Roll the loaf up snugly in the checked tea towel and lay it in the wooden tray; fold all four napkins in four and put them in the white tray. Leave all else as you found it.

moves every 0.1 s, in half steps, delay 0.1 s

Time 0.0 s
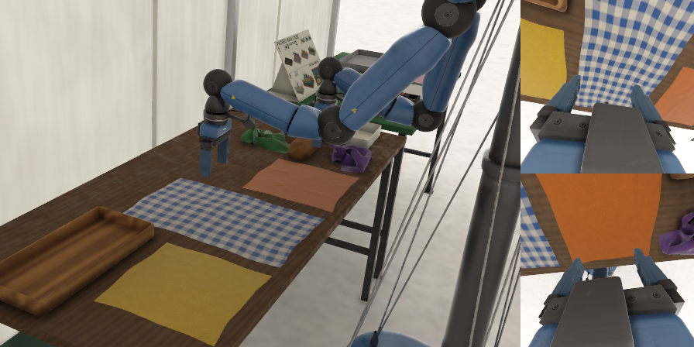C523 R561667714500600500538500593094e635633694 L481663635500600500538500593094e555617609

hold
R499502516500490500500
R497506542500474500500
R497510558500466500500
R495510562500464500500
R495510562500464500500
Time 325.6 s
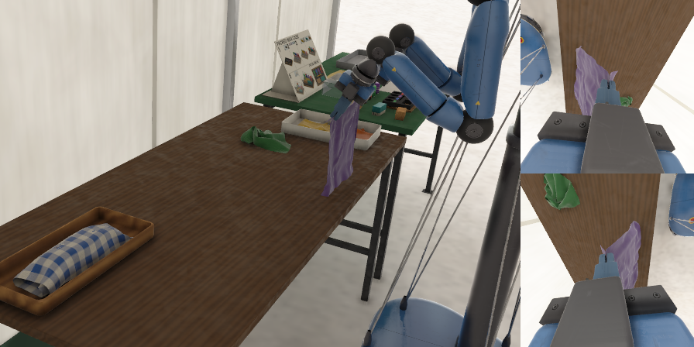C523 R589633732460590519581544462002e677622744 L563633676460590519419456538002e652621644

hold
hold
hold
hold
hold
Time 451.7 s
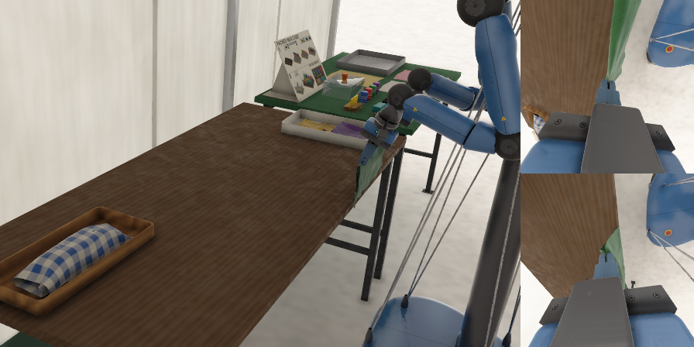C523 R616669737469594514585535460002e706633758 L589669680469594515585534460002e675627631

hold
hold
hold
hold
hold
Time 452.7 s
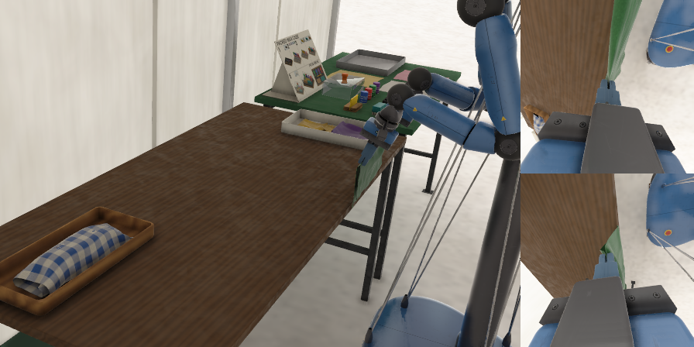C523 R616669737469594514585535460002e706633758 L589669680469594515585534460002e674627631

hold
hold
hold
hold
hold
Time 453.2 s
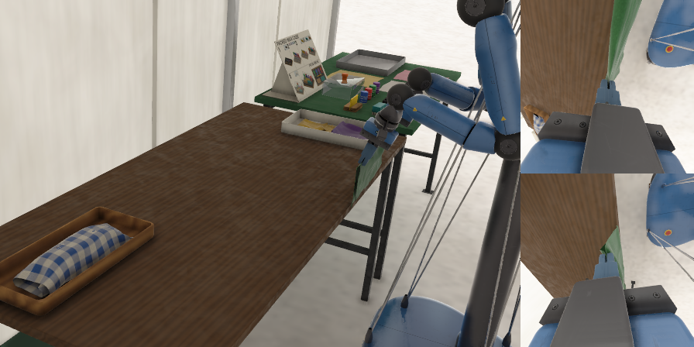C523 R616669737469594514585535460002e706633758 L589669680469594515585534460002e674627631

hold
hold
hold
hold
hold
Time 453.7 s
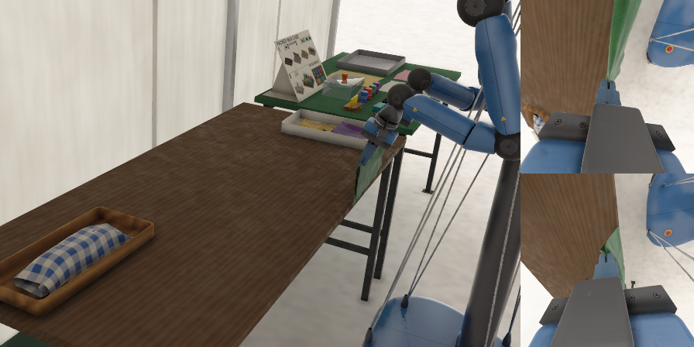C523 R616669737469594514585535460002e706633758 L589669680469594515585534460002e674627631

hold
R502530499499500496500 L502532499498500497500
R503562498497500492500 L503562498495500494500
R502566499497500492500 L503566498497500492500
R500558500497500492500 L500558500497500492500
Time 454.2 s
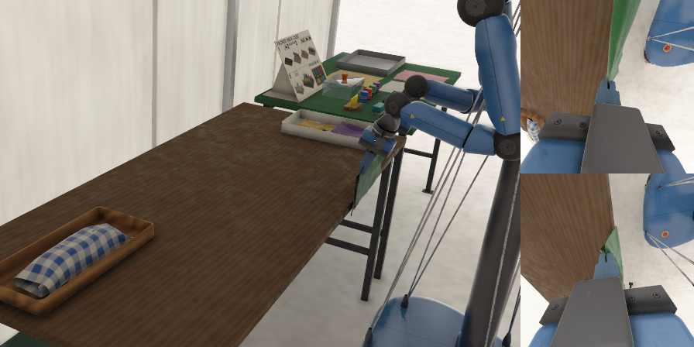C523 R616680737473595513586530460002e706633758 L590680680473596512587529459002e674628631

R491552505495500491500 L489552506495500491500
R477548510495500491500 L477548510495500491500
R461540515495500491500 L463540514495500491500
R452534520494500489500 L452534520494500489500
R449526522494500489500 L447526523494500489500
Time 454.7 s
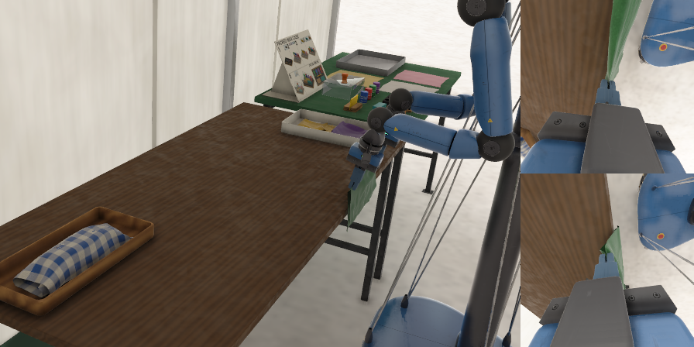C523 R609692740482598509589520458002e697635752 L582692683482598508589520458002e662633639

R447518523494500489500 L446518524496500488500
R444514526495500491500 L444514526496500488500
R442512527495500491500 L441512525494500489500
R442510527496502488500 L441510525494502489500
R441510525496502488500 L444510526494502489500
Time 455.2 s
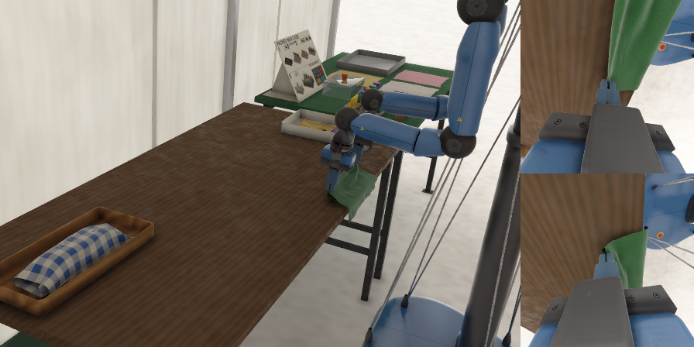C523 R593697747492600504590509457002e677635749 L566697690493600503590507457002e641636651

R443510524494500489500 L444510526494500489500
R444510526494500489500 L444510526494500489500
R446510524494500489500 L446508524494500489500
R447508523494500489500 L447508523494500489500
R453508521496500488500 L453510521496500488500
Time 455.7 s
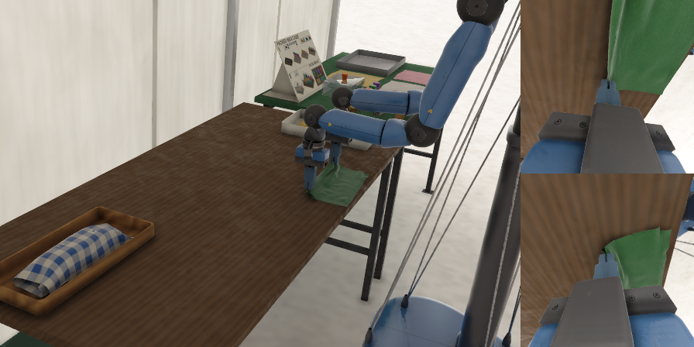C523 R577700754503600498590496457002e655630751 L551700697504600498590495457002e619632662

R461508518496500488500 L461510518496500488500
R468508515494500489500 L468508515494500489500
R476508511494500492500 L474508512495500491500
R482510509497500492500 L483510511497500492500
R488510507497500492500 L488508507496500495500
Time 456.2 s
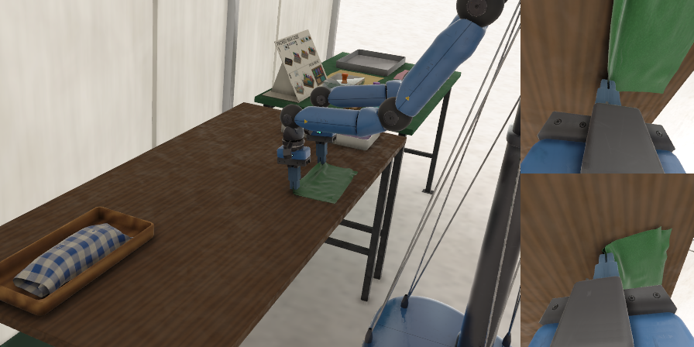C523 R569703757513599494589485458002e637622754 L542703701514599493589484458002e603624670

L494504502498500497500
hold
hold
hold
R500500500
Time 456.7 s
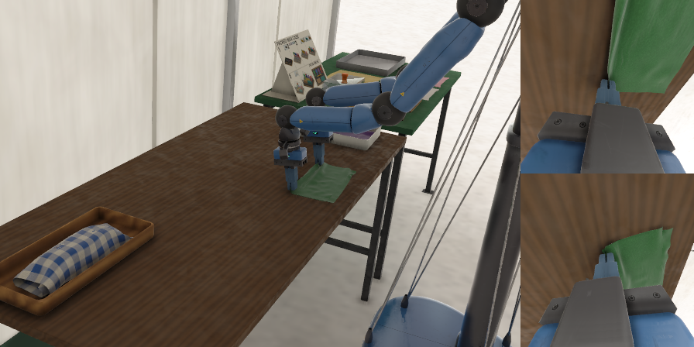C523 R568703758515599493589483458002e635620754 L541704701516598492589483458002e601623671

hold
hold
R492498503500500500512 L494500505500500500512
R485498507500500500526 L486498508500500500526
R483498508 L483498508
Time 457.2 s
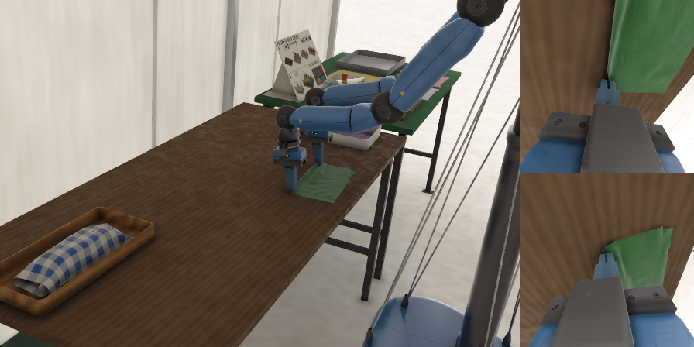C523 R566703759515599493589483458002e632619755 L540704702516598492589483458002e599622672

R486498508500500500540 L486498505499500498540
R489498506 L489498506
R491496505 L489494506
R492482503 L491482505
R495466504 L492468503
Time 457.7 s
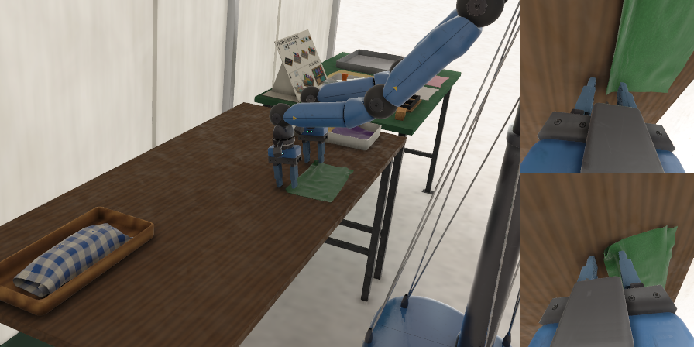C523 R563702760515599493589483458042e629616756 L536702704516598492589482458042e595619674

R498456501 L494454502
R498452501500498500500 L498450501501498502500
R498454501501484504500 L504456502503486508500
R499462498502470509500 L510462500504472512500
R499466496502466509500 L522466498505466514500
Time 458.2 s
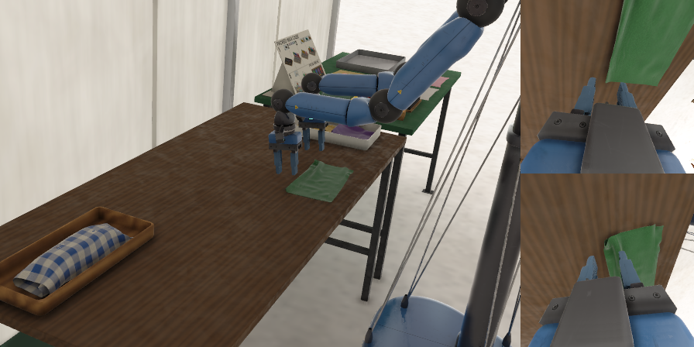C523 R562690761512599495594487468042e634620755 L536690704512599495594488468042e601623671

R498468494502466509500 L530468497505466514500
R497468492503464510500 L541470494504466515500
R498472491503464510500 L549470492504466515500
R500474490501466512500 L558474490505466514500
R501478489500468510500 L561478491505468514500
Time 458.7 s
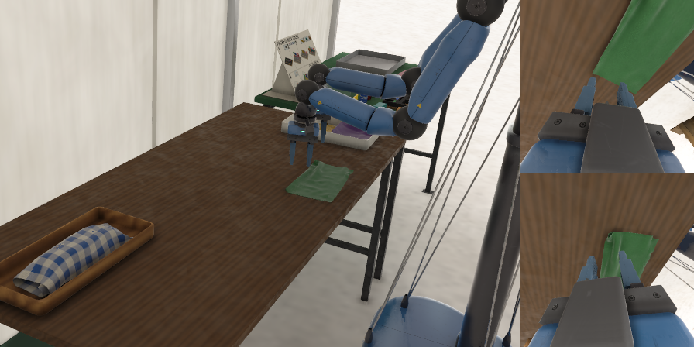C523 R562681758503600500600497501042e640624753 L548681702498600502600502500042e619632663

R499486493502480506500 L541488494503480508500
hold
hold
hold
hold
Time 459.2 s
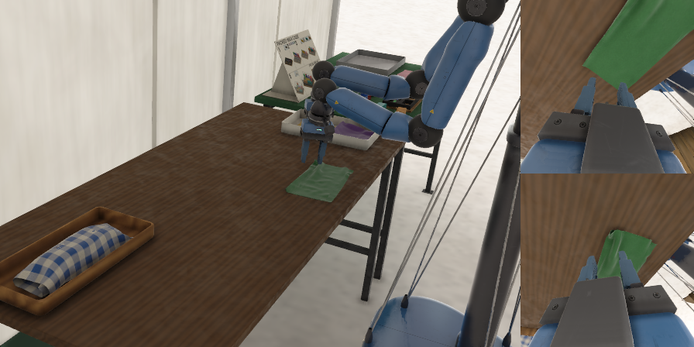C523 R562680757500600501599500510042e641624752 L553680702494600503599506509042e625634660

L502498499
hold
hold
R502498499
hold
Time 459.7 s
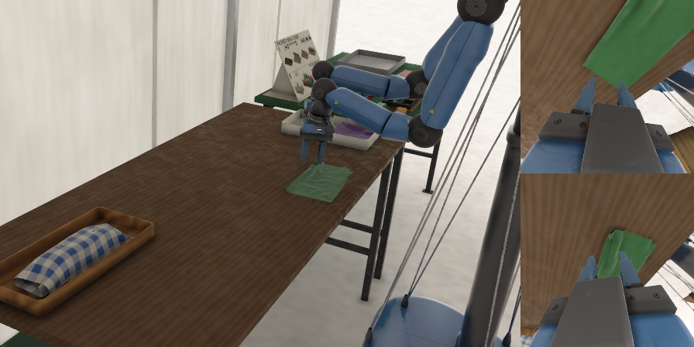C523 R562680757500600501599500510042e641624752 L553680702494600503599506508042e625634660

R500500500
hold
R500504500 L500504500
R500518500e500518500 L500518500e500518500
R500532500e500536500 L500532500e500536500
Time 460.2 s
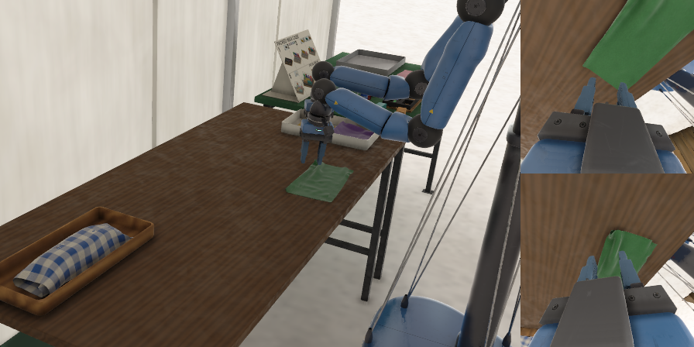C523 R562682757500600501599500510042e641626752 L553682702494600503599506508042e625635660

R501542502e500544500 L500542500e500544500
R500538500e500542500 L500538500e500542500
R500528500e500532500 L500528500e500532500
R500512500e500514500 L500512500e500516500
hold
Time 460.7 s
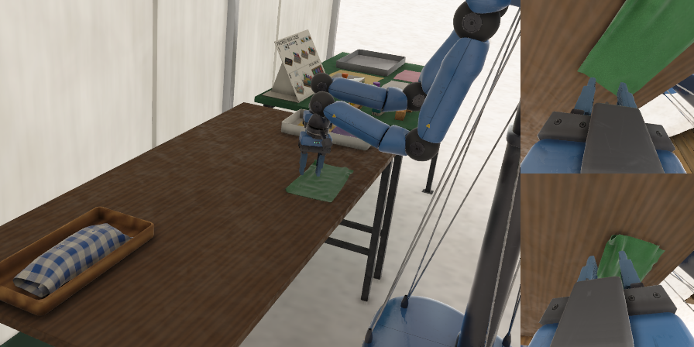C523 R562690758500600501599500510042e641635752 L553690702494600503599506508042e625644660

hold
hold
hold
R496502485498484497500 L526502500502484503500
R490502470496470495500 L548502500506468505500
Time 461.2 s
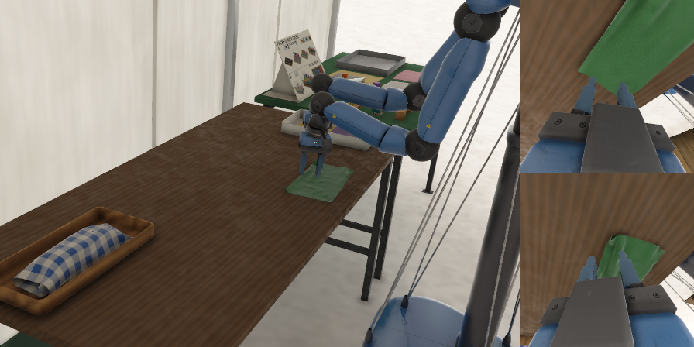C523 R561691756501600500599499515042e641635752 L555690702493600504599506513042e627644659

R489500466495466496500 L555502503506462505500
R490500467495464496500 L552502505506462505500
R490504467496464495500 L546504507506464505500
R488506469496466495500 L541506511506464505500
R488506471496466495500 L534506514508464504500
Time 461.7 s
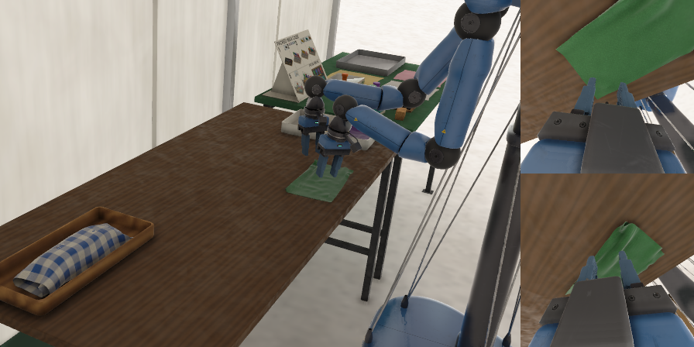C523 R558691747506600497588496547042e635631749 L569691704486599506587510548042e640646652

R490506470496466495500 L526506518509464505500
R491506469495466496500 L522508521509464505500
R491508469493466498500 L520510525510468503500
R492510471493468498500 L519512528511470501500
R492512473493468498500 L518514529510468503500
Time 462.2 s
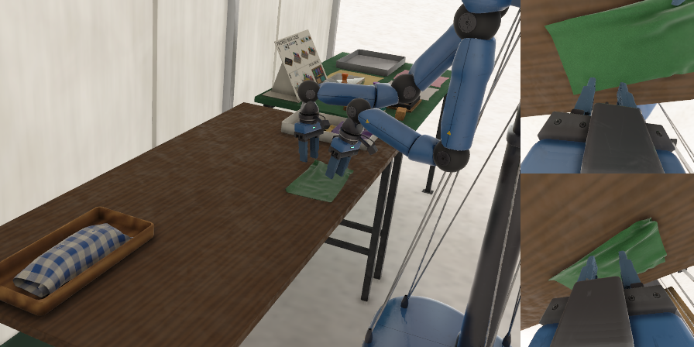C523 R556694739511599495568496573042e629626746 L575694710480597509567507574042e644646649

R494514472493466498500 L516516531511468504500
R494514472493466498500 L515516532512470503500
R495516471495468496500 L515520532511470501500
R495516474495470496500 L515518532510470503500
R498510484496482498500 L509510521507482502500
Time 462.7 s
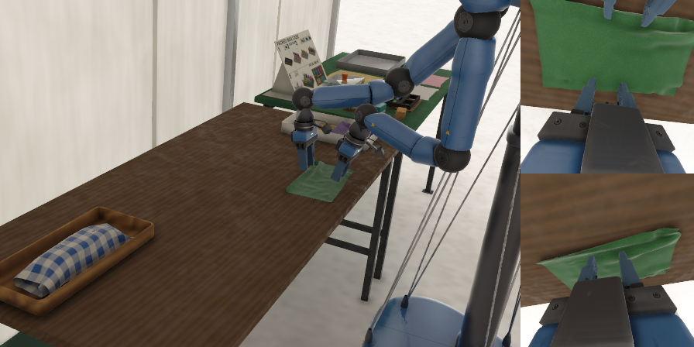C523 R554698731516598493542499591042e622620743 L579699719473596511542501591042e643646649

hold
hold
L502500499
hold
hold
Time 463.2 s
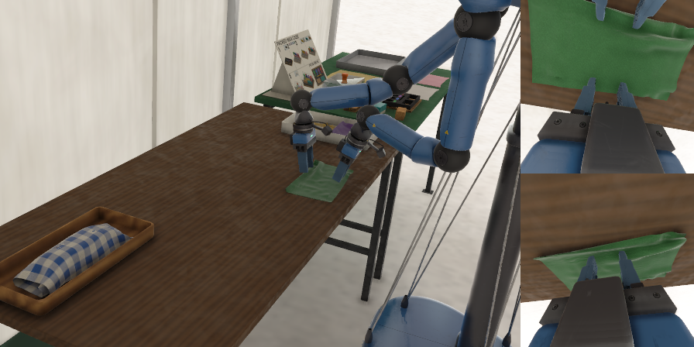C523 R554699731516598493540500592042e621620743 L579699720473595512540500592042e643646649

hold
R498500501
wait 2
R500500500
hold
R502510499 L500508500
R502530499500498500500 L500524500
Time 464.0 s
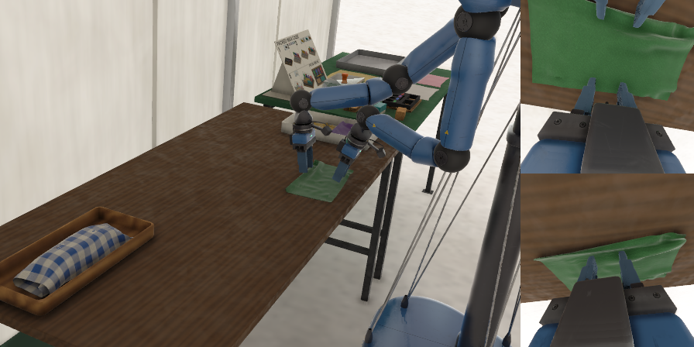C523 R554699731516598493540500592042e620619743 L579699720473595512540500592042e643646649

R502534499 L499528498
R499520498 L499518498
R500510500 L500510500
R500506500 L502506499
R500504500 L502504499
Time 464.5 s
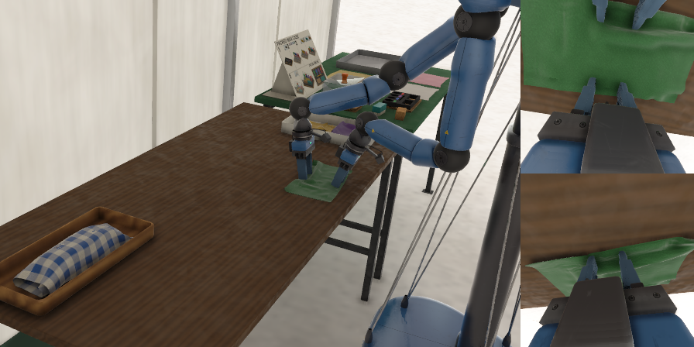C523 R554705730516598493539500592042e617615742 L579705720473595512540500592042e643646649

L500504500
L500504500
hold
R501504502500500500490 L500504500500498500490
R501504502500500500490 L500504500500498500490
R501504502500500500490 L500504500500500500490
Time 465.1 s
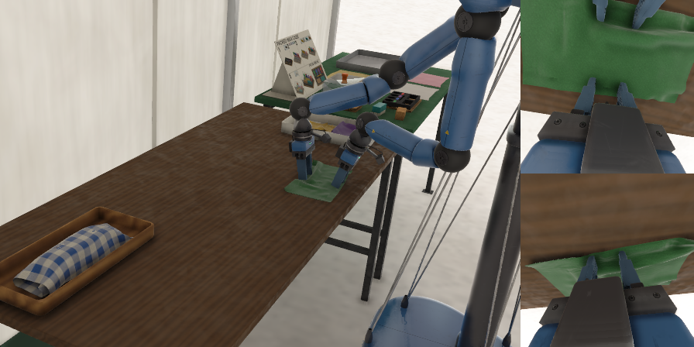C523 R554705730516598493539500592042e617615742 L579705719472595512539500592042e643646649

hold
hold
R502504499500500500503 L500504500500500500503
R502504499500500500494 L500504500500500500494
R501504502502500499490 L500504500499500498490
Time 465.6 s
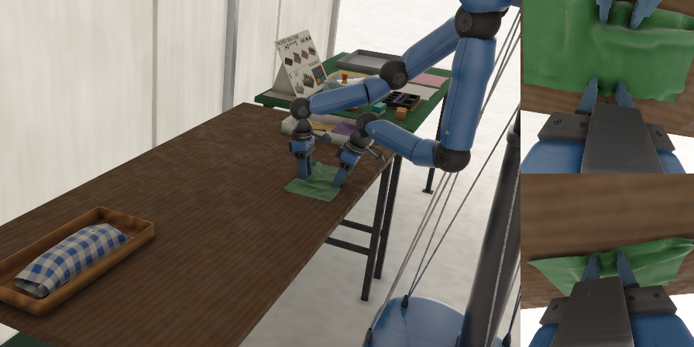C523 R554705730515599493539500592035e618616742 L579705720472595512540500592035e644646648

R501504502502500499490 L500504500499500498490
R503504500500500500490 L500504500500500500490
hold
R501504502499500498503 L502504499500500500503
hold
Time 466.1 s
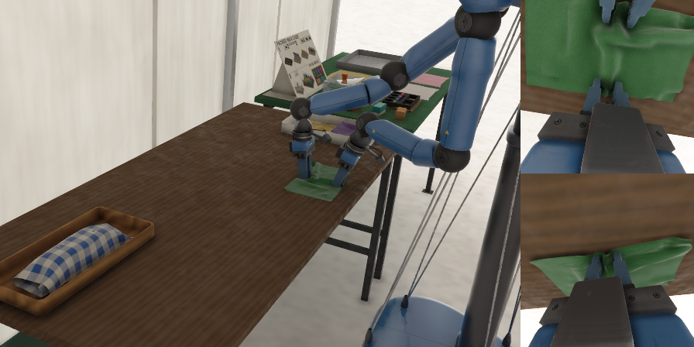C523 R554705730515599493539500592028e617616742 L579705720472595512540500592028e644646648

hold
hold
R501504502502500499490 L500504500499500498490
R501504502502500499490 L500504500499500498490
R503504500500502500490 L500504500500500500490
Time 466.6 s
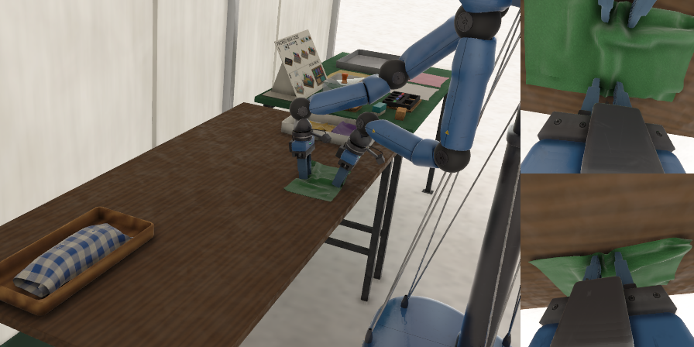C523 R554705730516598493539500592028e617615742 L579705720472595512540500592023e643646649

hold
L502504499500500500503
hold
R501504502500500500493 L499504498499500498493
L499504498499500498490
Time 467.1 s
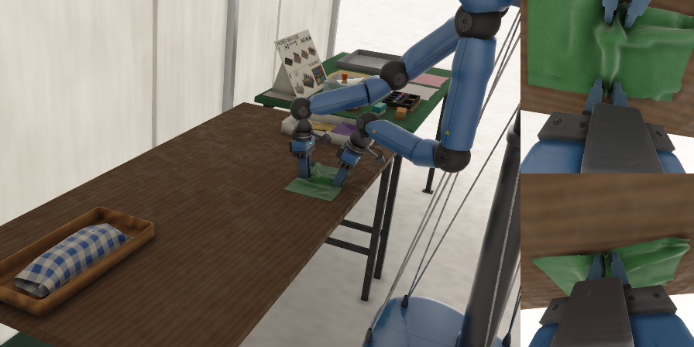C523 R554705730515599493540500592018e618616742 L579705720472595512540500592021e643646649

L500504500500500500490
R501504502500500497504 L500504500500500500490
L500504500500500500493
hold
hold
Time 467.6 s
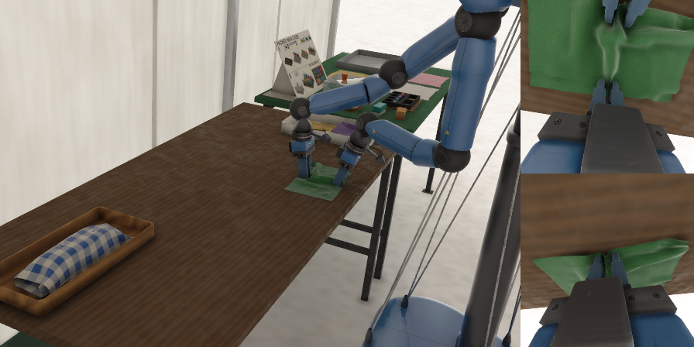C523 R554705730516598493540500592013e617615742 L579705720472595512540500592006e644646649

R503504500500500500510 L500504500499500498508
hold
R501504502500500500490
hold
hold
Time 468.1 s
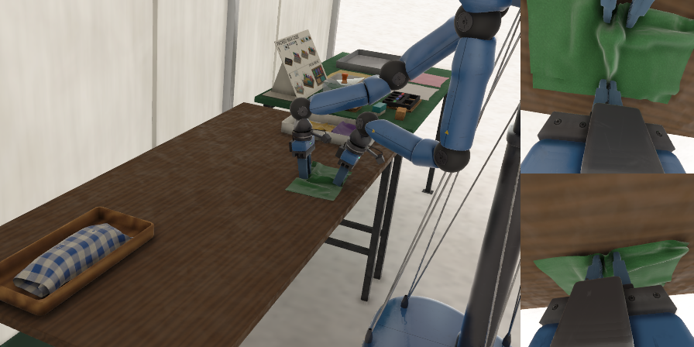C523 R554705730515599493539500592023e617616742 L579705720472595512540500592014e643646649

hold
hold
hold
hold
R502504499502500499493 L502504499500500500493
R502504499502500499493
